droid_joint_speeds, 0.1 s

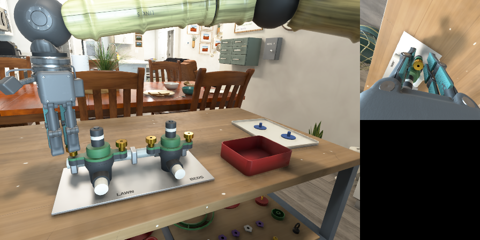R joints 105 -16 75 66 112 79 -17, 682 408 920, -1 0 -100, 100 7 -1, 31. Torso joints 566. Camera 221 424 1105, 79 -53 -31, -55 -83 4

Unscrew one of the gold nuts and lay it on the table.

[0.08, -0.05, -0.16, -0.13, 0.24, 0.00, 1.82, 0.73, 0.000]
